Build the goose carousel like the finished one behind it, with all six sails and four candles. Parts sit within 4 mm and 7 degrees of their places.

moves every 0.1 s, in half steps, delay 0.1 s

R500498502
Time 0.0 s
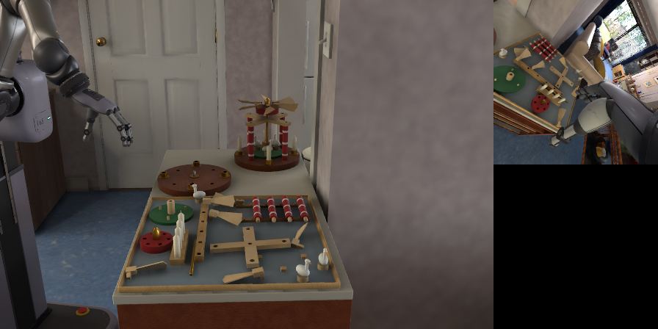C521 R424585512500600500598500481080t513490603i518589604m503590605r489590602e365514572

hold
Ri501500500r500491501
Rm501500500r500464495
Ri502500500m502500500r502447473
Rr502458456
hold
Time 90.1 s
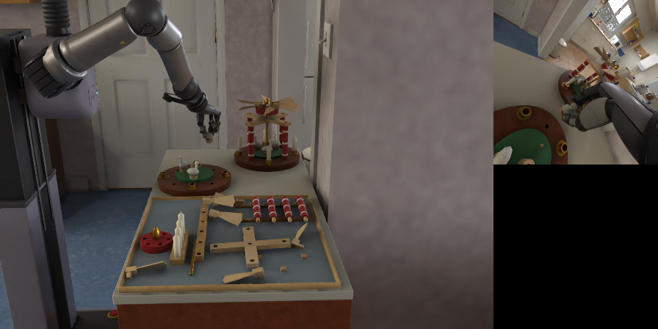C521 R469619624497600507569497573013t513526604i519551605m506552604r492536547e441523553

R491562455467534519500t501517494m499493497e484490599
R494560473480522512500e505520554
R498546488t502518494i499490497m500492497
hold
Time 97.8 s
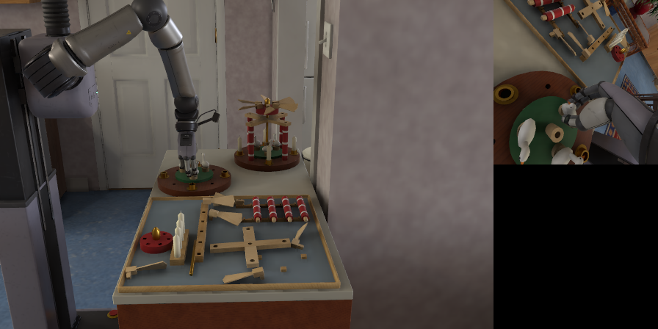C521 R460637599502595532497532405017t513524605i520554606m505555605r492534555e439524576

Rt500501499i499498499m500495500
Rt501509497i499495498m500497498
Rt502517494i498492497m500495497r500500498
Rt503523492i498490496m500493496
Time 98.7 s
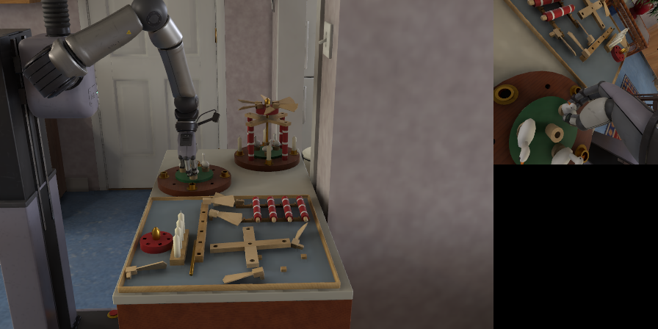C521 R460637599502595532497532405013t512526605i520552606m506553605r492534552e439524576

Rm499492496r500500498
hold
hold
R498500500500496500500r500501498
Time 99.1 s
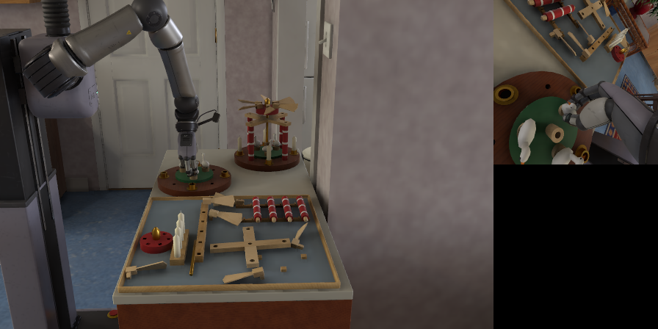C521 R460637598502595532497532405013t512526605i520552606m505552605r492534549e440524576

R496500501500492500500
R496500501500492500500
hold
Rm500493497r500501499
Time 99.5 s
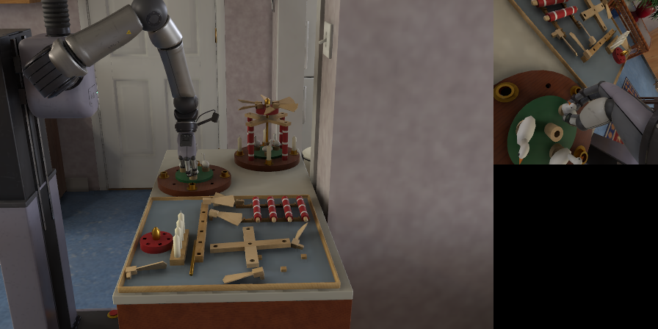C521 R459638598501595532500532405013t512526605i520552606m505552605r492535547e439524576

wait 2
Rt501510497i499494498m500496498
Rt499500500i500499500m499500500r500499501
Rt500499500i500502500m500501500
Rt500498500i500503500m500503500
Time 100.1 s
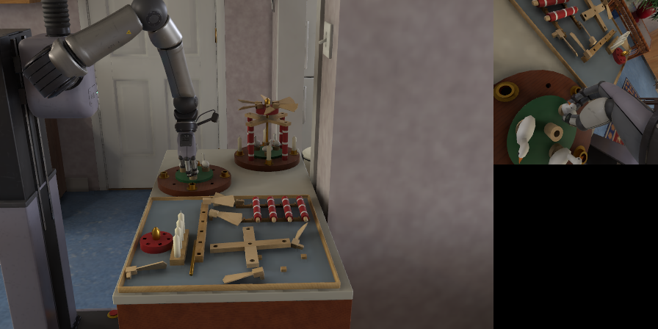C521 R459637598501595532500532405014t512525605i521552606m505553605r492535547e439524576

Rt500497500i500504500m500504500
Rt500494500i500506500m500506500r500500502
Rt500496500i500504500m500503501r500499504
Rr500499505
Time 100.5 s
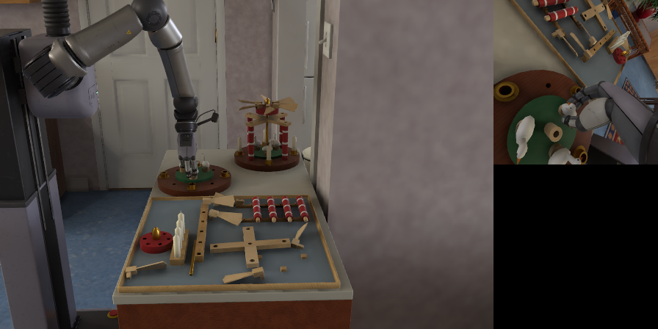C521 R459638598501595532500532405023t512522605i521557606m505557605r492535548e439524576

Rr500499505
Ri499500500m500501500r500500504
R500488498t501500500m500501500
R499468494
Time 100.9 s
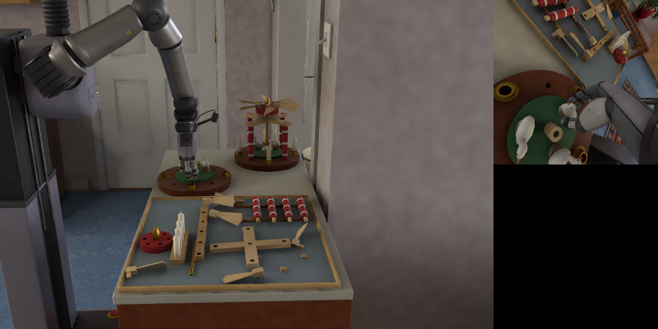C521 R459638598501595532500532405027t512519605i520559606m505559606r492533554e439524576

R500450480498494500500t500507500i500494500m500494500
R500438461498488498500
R503436434496476499500i500493500m500494500
R508436409492464500500t500504499i500497499m500498499e462440436
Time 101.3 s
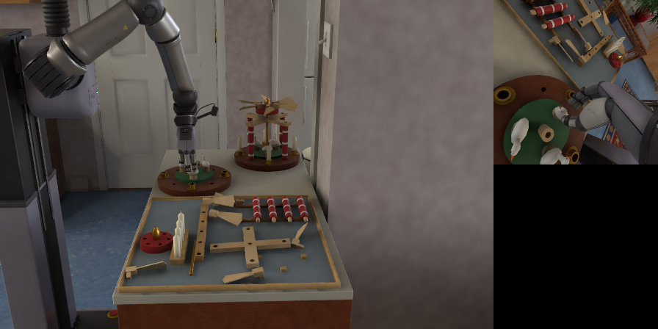C521 R459631596500595531503531405018t512524605i520555606m505555606r492534555e437519572

R512444389490454500500t501509497i499494498m500495498r500500499e459444431
R516450378489450498500t500501500i500499500m500498500r500500501
R520462376489448498500r500500501
R525470374489448496500
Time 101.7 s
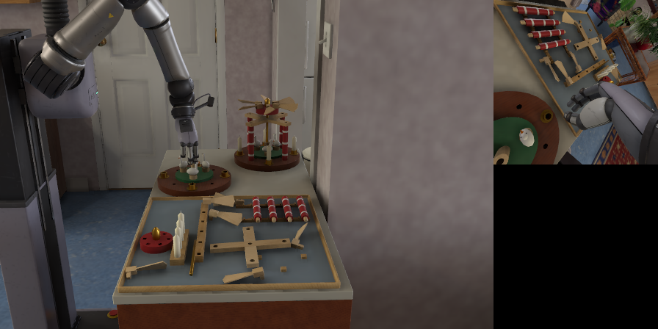C521 R461621578494596526526527407007t513531603i519549605m505550604r492534555e431509560

R531480373489450496500e471480439
R536488374491450494500
R536494374491450494500
R538498376491450494500
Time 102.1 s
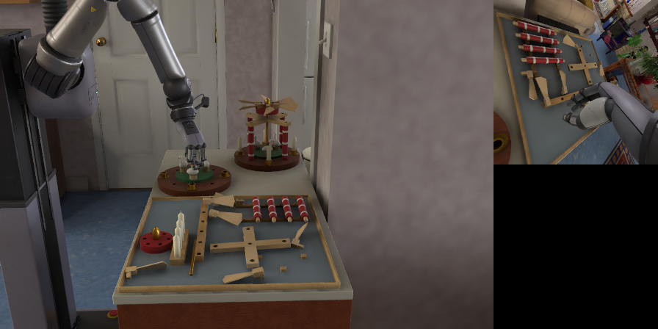C521 R467617556489598518553521418011t512528605i520551606m505551605r492534556e425505548

R538502374490450492500
R538504374490448492500
R531510373492448491500
R525514372492448491500
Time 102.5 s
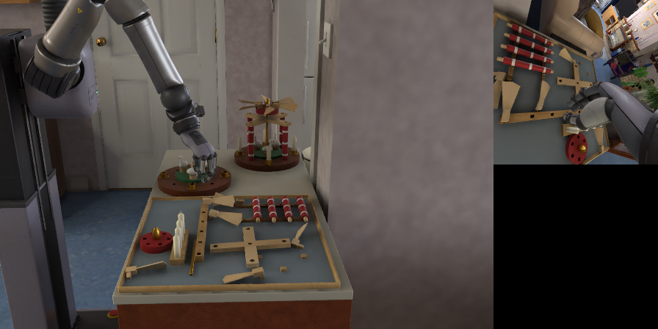C521 R473617534489599510576515437011t512528605i520551606m505551605r492534556e423506537

R514522371494448491500
R505530373494446489500
R489540376494446489500
R474550383496448489500
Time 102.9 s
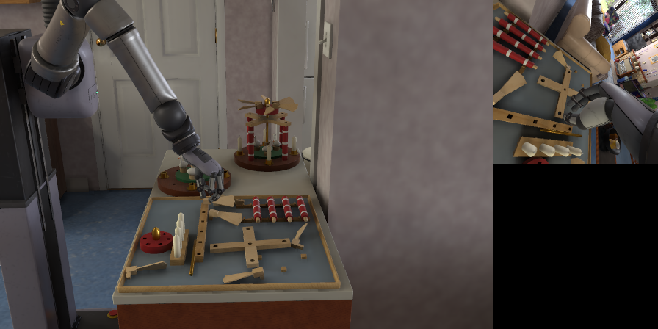C521 R477621512492600504593509463011t512528605i520551606m505551605r492534556e417513518

R462560391496450491500
R455566401498454490500
R460570424498464492500
R474568452499478496500
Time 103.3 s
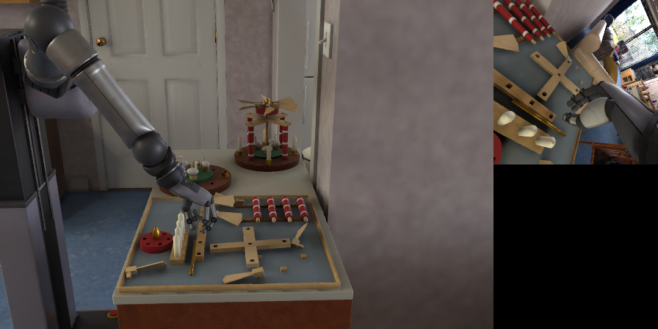C521 R473630492498600501600502493011t512528605i520551606m505551605r492534556e404529499

R488552480498490498500
R497528495
hold
hold
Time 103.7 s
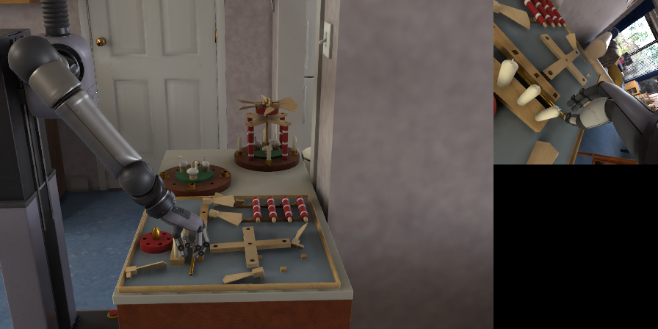C521 R469640485500600500600500503011t512528605i520551606m505551605r492534556e399540493

hold
R500498502500500500500
R500500502
R500510502
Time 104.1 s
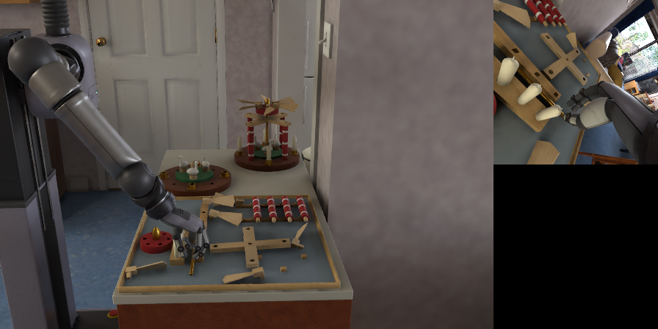C521 R469640485500600500600500503011t512528605i520551606m505551605r492534556e399540493

R500522502
R501530504
R500530502
R500520502
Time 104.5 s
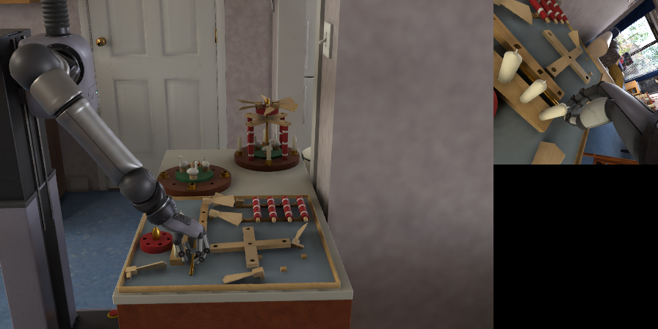C521 R470644486500600500600500503011t512528605i520551606m505551605r492534556e399543492

hold
hold
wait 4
R498500502
R498502502
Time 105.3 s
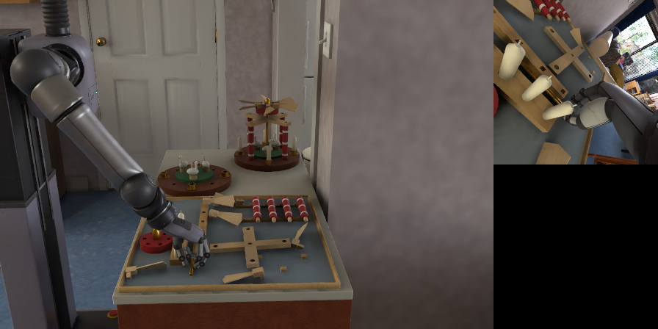C521 R470646485500600500600500503011t512528605i520551606m505551605r492534556e400546492

R500504502
R500504502
R500504502
R498504500
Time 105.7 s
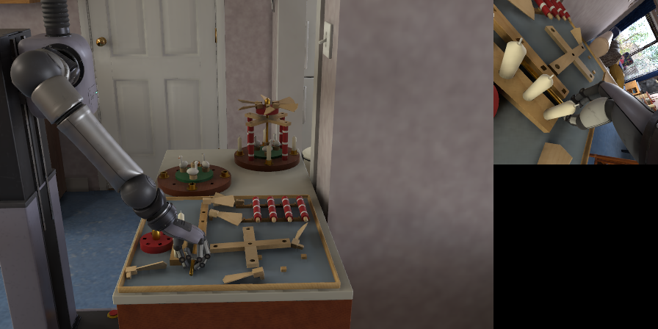C521 R470647486500600500600500503011t512528605i520551606m505551605r492534556e400546492

R498504500
R498504500
hold
R500498500
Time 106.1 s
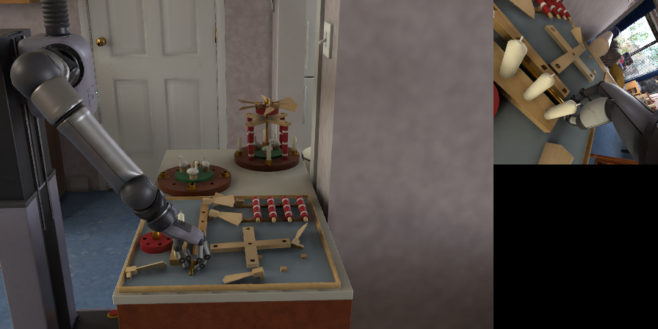C521 R470647486500600500600500503011t512528605i520551606m505551605r492534556e400547492

hold
hold
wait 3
R499498504
Rt500505500i500495500m500496500
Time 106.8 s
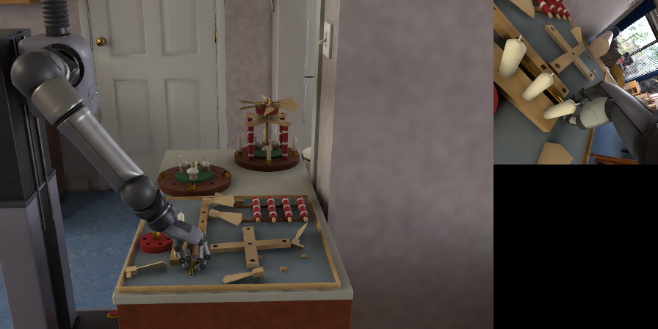C521 R470647485500600500600500503011t513527605i520551606m505551605r492534556e400547492

Rt500506500i500494500m500495500
Rt500506500i500494500m500495500
Rt500501500m500494500
Rt501505498i499497499m500498499r500500499
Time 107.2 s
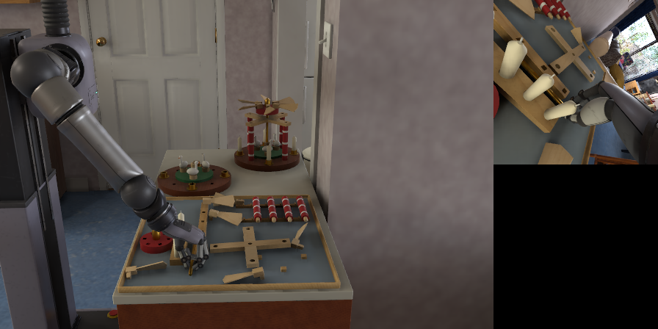C521 R470647486500600500600500503004t512531605i520547606m505547606r492534556e400547492

Rt501508497i499496498m500498498r500500497
R498500500i499497498m500499498
R498500488r500500497
R499500476r500500498
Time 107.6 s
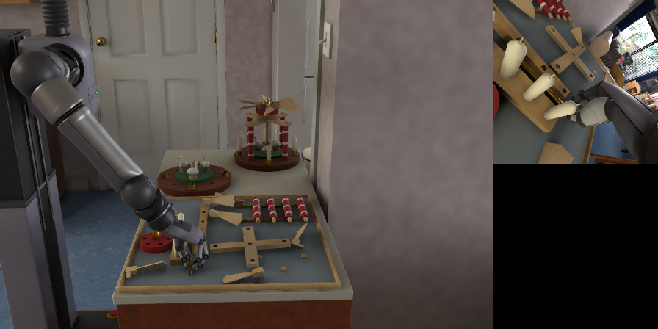C521 R470647486500600500600500503002t513532605i520546606m505547605r492534553e400547492

R501500465r500500498
R500500461
R500500461
R499500464t500504499i500497499r500501499
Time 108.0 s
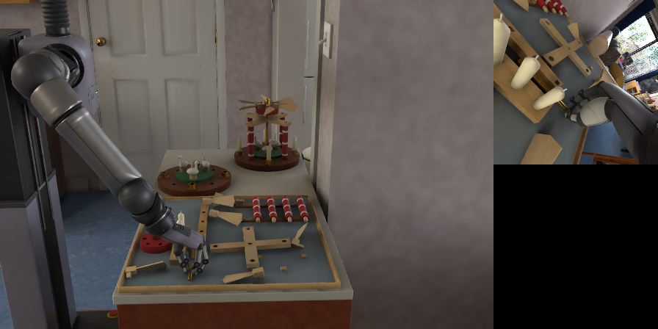C521 R470647480500600500600500503002t513532604i520546605m505547605r492534551e400548492

R499500476t500501500i500499500m500499500r500501500
Rt500499500i500501500m500501500r500500501
Rt500498500i500502500m500502500r500499501
Rt500497500i500503500m500504500
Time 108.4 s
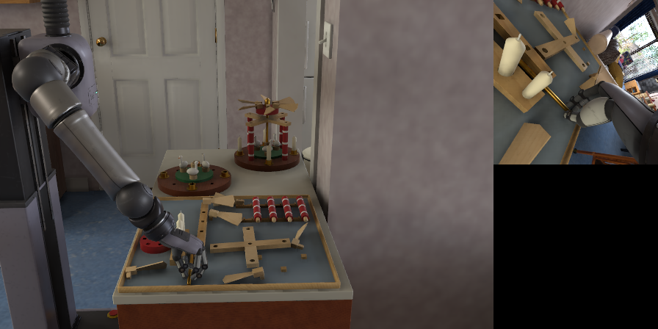C521 R470647476500600500600500503004t513531605i520547606m505548605r492534551e400549491

Ri500503500
R500498502t499497500
Ri499503500
Rt499497500
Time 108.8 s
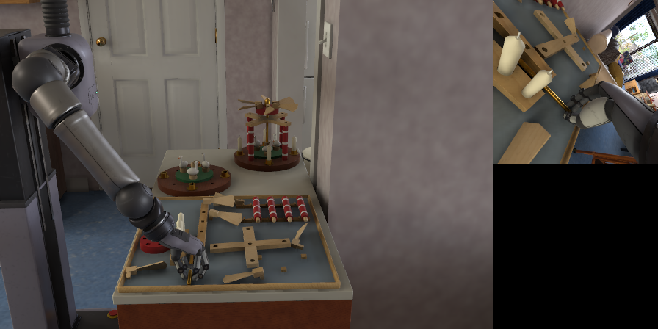C521 R470647476500600500600500503009t513529605i520550605m505551605r492534551e400549491

R494498501i500501500
R488496502
R488486502t500500499
R492474502t500501500r500500501
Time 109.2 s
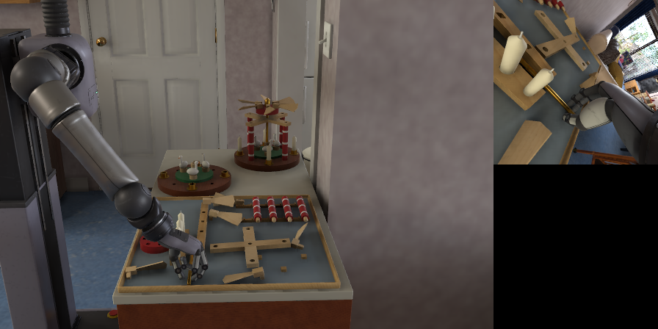C521 R469647476500600500600500503012t513526604i520551605m505551605r492534551e399549491

R498464502r500500502
R500464502r500500503
R500474502
Rr500500502
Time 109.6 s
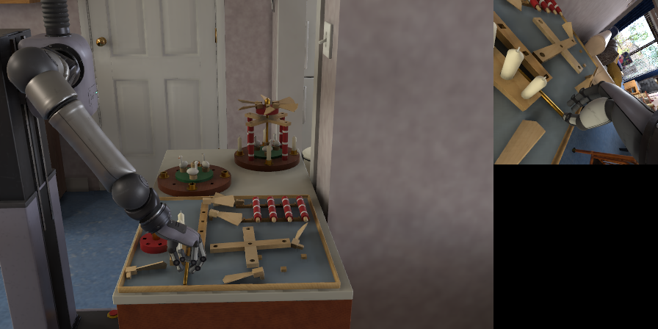C521 R468642476500600500600500503011t513527604i520551605m505551605r492533554e398545492

hold
hold
hold
Rt500496501i500505501m500497498
Rt500485502i499518502m499488488
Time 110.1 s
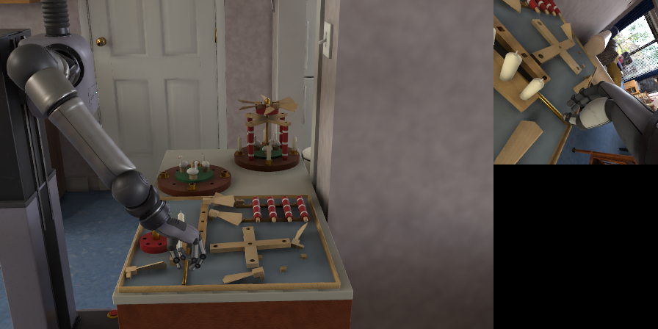C521 R468641476500600500600500503011t513527605i520552605m505551605r492533555e398543492

Rt500472501i497529501m499484471
Rt500468498i494530497m499489464
Rt500476497i495520496m500498473
Ri496509497m501501486
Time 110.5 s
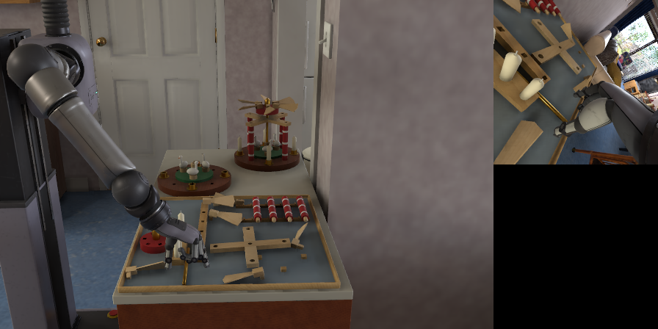C521 R468641476500600500600500503048t513498605i516583606m504535571r492533555e398543492

Rm501501495
hold
R499496504t500503501i499496501
R501480516t500509500i499489498
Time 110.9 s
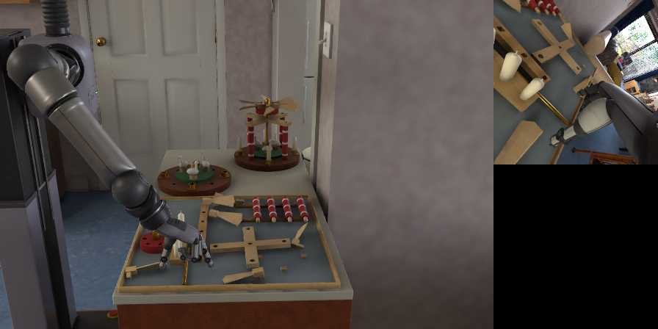C521 R468641476500600500600500503060t513490603i513589604m505536563r492533555e398543492

R501464533t500513495i499490496
R495468554t500513489i500487486
R487486566498498500500t501511487i501489488
R488516551t501510491i501490492
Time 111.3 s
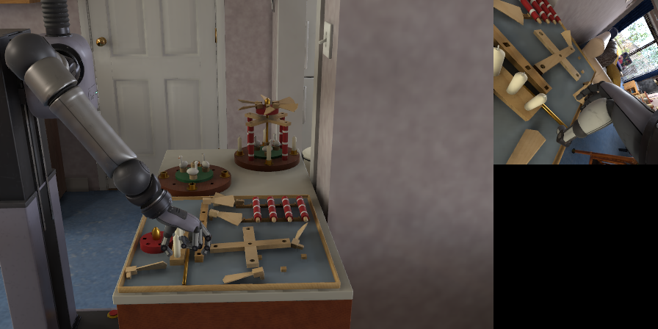C521 R468637481500600500600500503036t513506597i512571596m505536563r492533555e398539493

R493536528t500511495i501490498
R498536511t500510498i501488500
Rt501509499i501495500
Rt500502499i500499499m500500498r500500499
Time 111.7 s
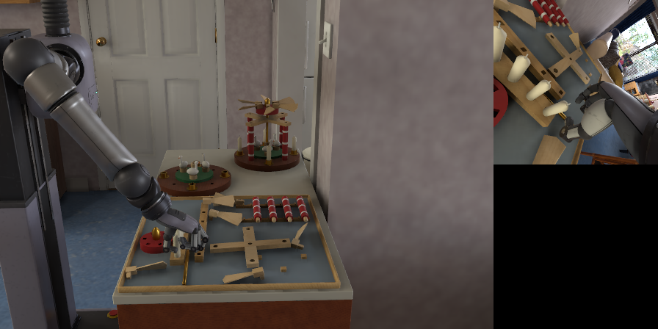C521 R467642486500600499600500504017t513518590i514558592m505536563r492533555e397541492

Rt500497500i500497500m500501500r500501500
Rt500500501
Rt500502501m500500501r500500501
Rt501504500
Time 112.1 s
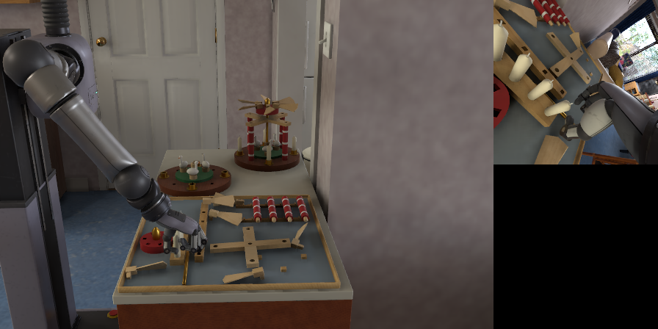C521 R467642486500600499600500504015t514519591i514556592m505537562r492534555e397541492

hold
R500506502t500502499i500497499m500500499r500500499
R499522504500498500500t500499500i500499500r499500500
R499536504t500502499i500497499m500500499r500500499
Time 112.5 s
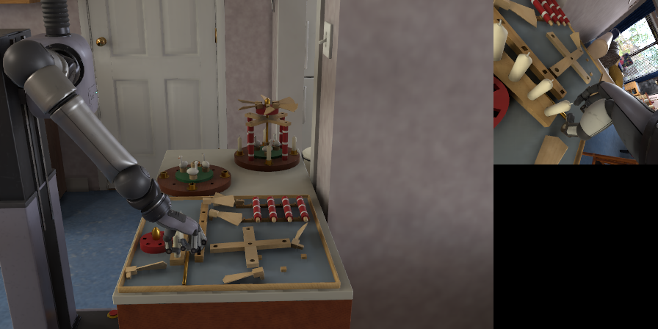C521 R467643486500600499600500504010t514522590i515554591m505537562r492534555e397542492

R497542505t500502500i500501500m500500501r500500501
R498532502m500500501
R498518502
hold
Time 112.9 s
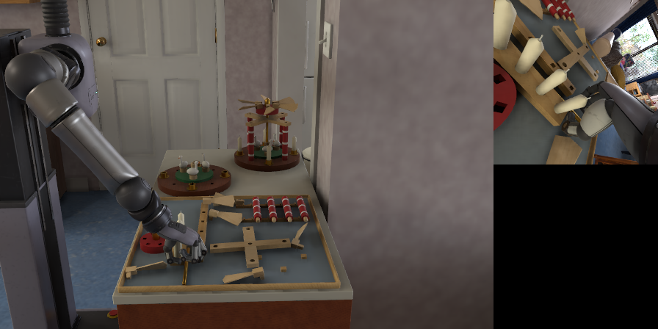C521 R467649487500600500600500505009t514524590i515554591m505536562r492534556e397547491

hold
Rr500500499
hold
R500500502
R500504502
R500506502
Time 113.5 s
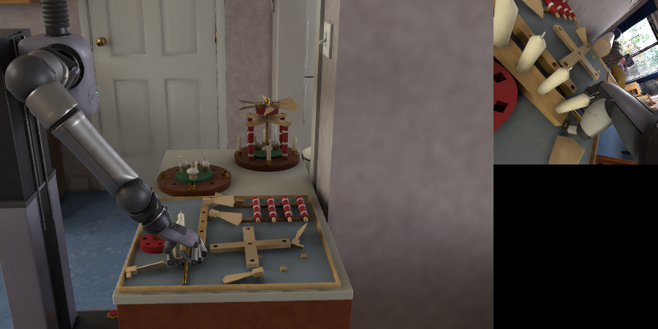C521 R467650487500600499600500505009t514524590i515555591m505536563r492534555e397548491

R498508502
R498506502
R498506502
R500506502
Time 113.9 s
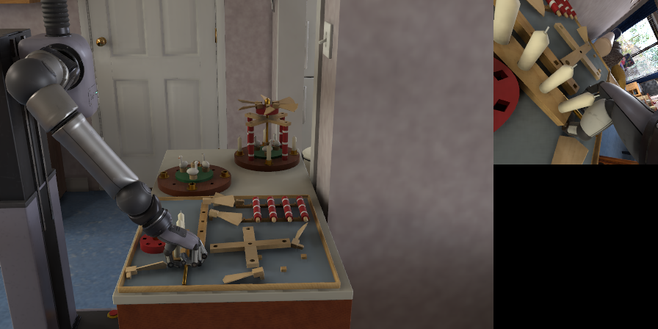C521 R467651487500600499600500505009t514524590i515554591m505536563r492534555e397550491

R498508502
R500498502
Ri499501502
hold
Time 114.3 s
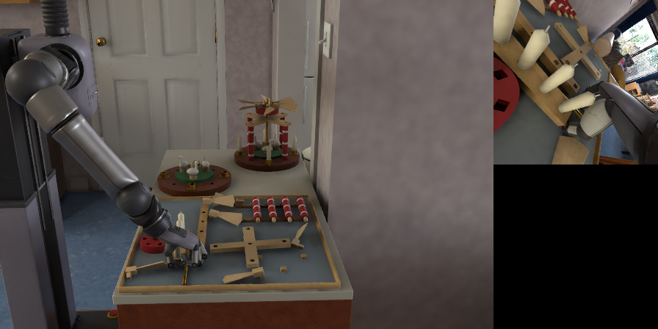C521 R467651487500600499600500505009t514524590i515554591m505536563r492534555e397550491

hold
Ri499502501
R498500500
Rt500504500i500497501
Rt500505500i500496500
